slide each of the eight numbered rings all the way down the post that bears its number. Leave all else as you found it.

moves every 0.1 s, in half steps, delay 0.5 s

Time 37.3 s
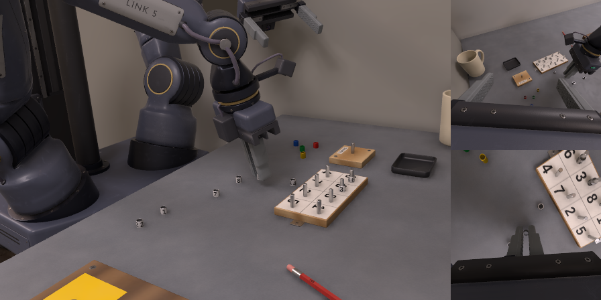C520 R512573424523597512546500411009e428483406 L533527478540547422409510459110e442486562

R519516442500512500500e520518484
R510520469499508498500e513512489
R504514488
hold
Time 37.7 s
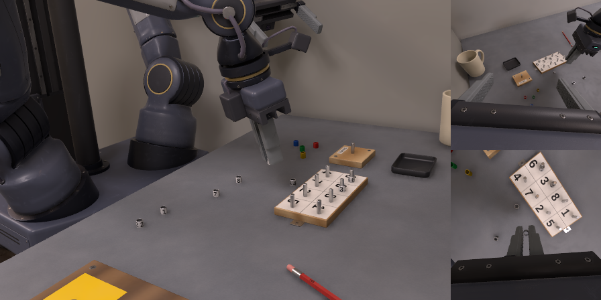C520 R518565410524597510536500407009e429486402 L533527478540547422409510459110e442486562

hold
hold
hold
hold
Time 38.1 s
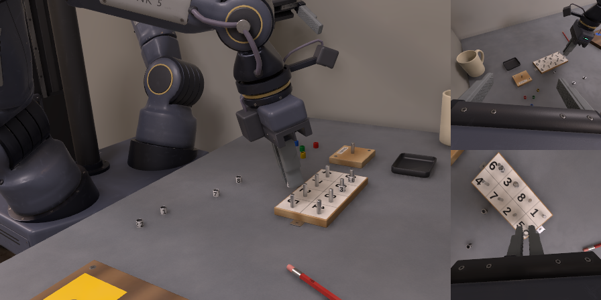C520 R521569399525597508529501404009e433489399 L533527477540547422409510459110e442486562

R496498501
hold
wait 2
R498502501
R498506501
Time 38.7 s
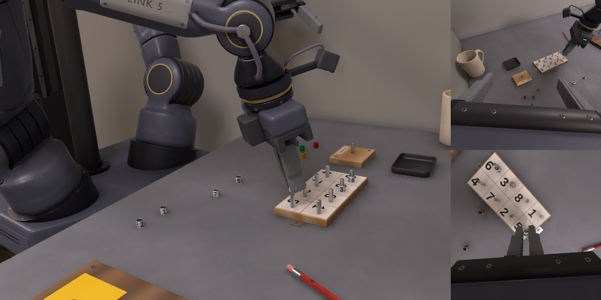C520 R521569398525596508529500404009e432488399 L533527477540547422409510459110e442486562

R498510501
R498512501
R498516501
R498518501
R498516501
